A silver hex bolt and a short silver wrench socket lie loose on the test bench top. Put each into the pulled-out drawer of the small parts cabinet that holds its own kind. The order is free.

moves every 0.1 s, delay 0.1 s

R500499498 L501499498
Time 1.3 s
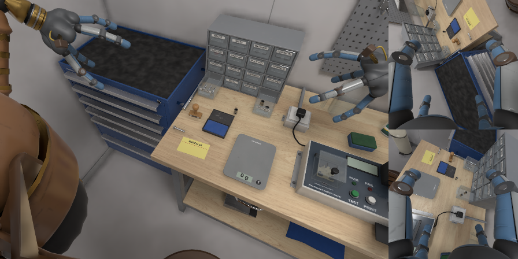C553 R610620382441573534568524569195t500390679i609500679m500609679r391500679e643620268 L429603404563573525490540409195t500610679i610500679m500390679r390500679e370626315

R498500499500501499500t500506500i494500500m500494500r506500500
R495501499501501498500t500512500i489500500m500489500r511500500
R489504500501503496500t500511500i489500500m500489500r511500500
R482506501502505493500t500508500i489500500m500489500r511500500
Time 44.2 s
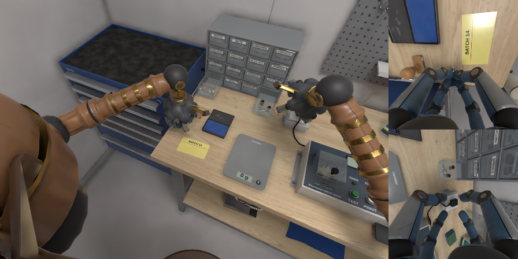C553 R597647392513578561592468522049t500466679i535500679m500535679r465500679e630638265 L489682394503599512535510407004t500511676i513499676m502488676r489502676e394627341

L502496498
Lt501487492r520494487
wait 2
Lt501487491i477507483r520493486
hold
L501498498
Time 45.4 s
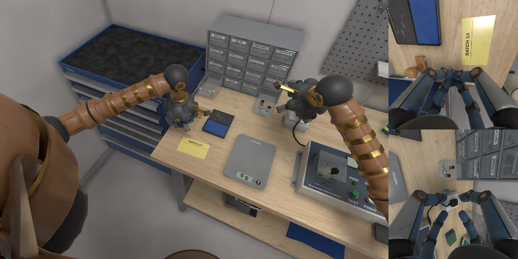C553 R597647392513578561592468522049t500466679i535500679m500535679r465500679e630638265 L490680394504599513535511407004t500511676i513499676m502488676r489502676e394627340

L507491501504500499500
L512485505507500498500t501487492i476509483
L517481509509500496500t501487492
L521479516512500495500t501487492i476510483r520491487
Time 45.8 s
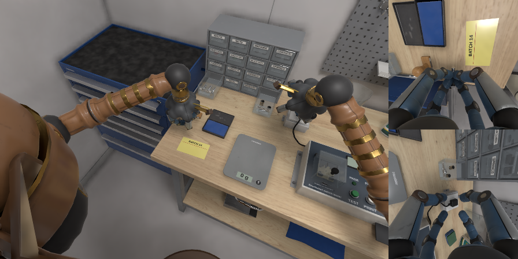C553 R597647392513578561592468522049t500466679i535500679m500535679r465500679e630638265 L494676396506598521535517408004t500511676i513499676m502488676r489501676e395627342

L523479522514501495500t501487492e508495509
L522482527514501494500t501487492e508495508
L521486530514500494500t501487491m492521485r520491486e508500506
L519490532514500494500t502487491e509503504
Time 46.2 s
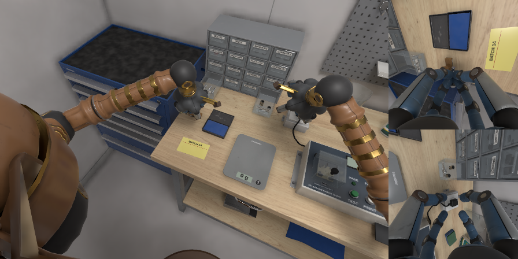C553 R597648393513578561592468522049t500466679i535500679m500535679r465500679e630638265 L504668408514591539536532412004t500511676i513499676m502488676r489501676e399626345

L518492535513500495500t502487491i476511482r520490486e509502504
L517493536510500496500t502487492e513498509
L516495537t502487492e517494515
L515497539499501500500t502487492e524487523
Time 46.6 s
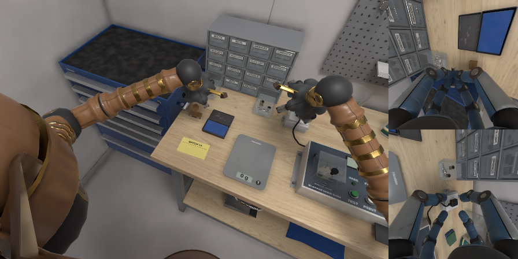C553 R597648392513578561592468522049t500466679i535500679m500535679r465500679e630638265 L512665425519583552539542418004t500511676i513499676m502488676r489501676e405624350

L514500540494501502500t502487492m491521486e530479529
L513502541490500504500t502487492i476512482e536474532
L512503541487500504500t502487492r519489486e543472532
L510504539487500504500t502487492e545473528
